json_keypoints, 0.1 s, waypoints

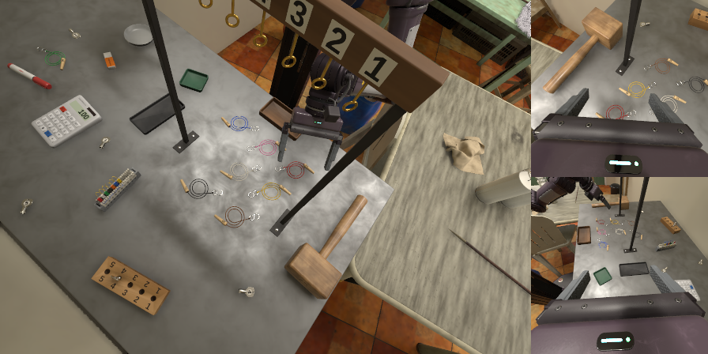R 410 -340 272, 32 74 -59, 94 -32 11, 110. L 529 217 126, 57 22 -79, 32 -95 -3, 110. Base. Camera 857 180 669, -40 -5 -92, -45 88 15
{"right": {"points": [371.2, -428.4, 342.6, 348.9, -318.8, 264.3, 471.1, -360.7, 278.8]}, "left": {"points": [460.3, 190.9, 220.5, 549.9, 155.6, 123.8, 508.1, 278.6, 127.5]}, "base": [0.0, 0.0, 0.000]}

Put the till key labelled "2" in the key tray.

{"right": {"points": [371.1, -428.9, 342.3, 348.8, -319.4, 264.0, 471.0, -361.2, 278.7]}, "left": {"points": [460.1, 190.3, 220.6, 549.7, 155.0, 123.8, 508.0, 278.0, 127.7]}, "base": [67.1, 4.7, -0.137]}
